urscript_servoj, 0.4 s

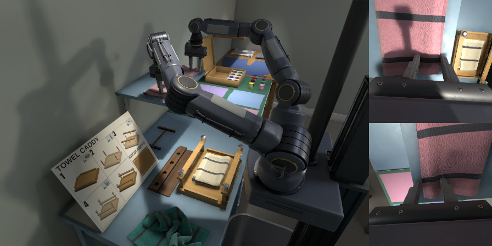R joints 31 43 48 58 -50 93 -83, 570 -360 364, 0 0 -100, 100 0 0, 40. L joints -3 69 72 51 -69 98 -41, 577 -34 365, 0 -17 -99, -100 1 0, 43. Torso joints 591. Base. Camera 125 781 794, 34 -77 -54, -91 -41 0
servoj([0.5409, 0.7466, 0.8292, 1.0104, -0.8720, 1.6147, -1.4460]) # right
rq_move(161) # right
servoj([-0.0480, 1.2012, 1.2596, 0.8841, -1.2070, 1.7164, -0.7113]) # left
rq_move(155) # left
set_torso([0.591])
set_base([0.000, 0.000, 0.0000])

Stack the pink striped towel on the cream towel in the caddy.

servoj([0.5205, 0.7272, 0.8290, 0.9718, -0.8604, 1.6621, -1.4612]) # right
rq_move(152) # right
servoj([-0.0753, 1.1797, 1.2689, 0.8439, -1.1996, 1.7571, -0.7210]) # left
